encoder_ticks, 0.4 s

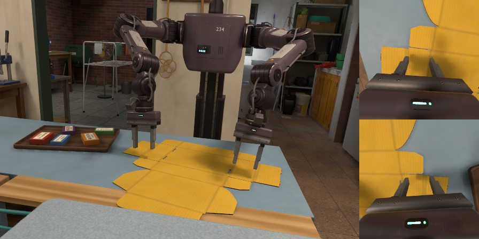R joints 92 25 -120 70 -53 7 -35, 611 -167 848, 16 8 -98, -10 -99 -9, 55. L joints 86 28 -112 63 -51 5 -58, 650 183 848, 24 -13 -96, -14 -98 10, 55. Torso joints 755. Base. Camera 1494 118 1200, -95 -18 -26, -20 98 6
3093,2336,679,2846,1447,2131,1650,55,3031,2362,770,2765,1468,2104,1387,55,755,0,0,2048

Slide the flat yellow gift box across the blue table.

3063,2336,690,2841,1501,2061,1685,55,2992,2362,765,2714,1606,2090,1302,55,755,0,0,2048
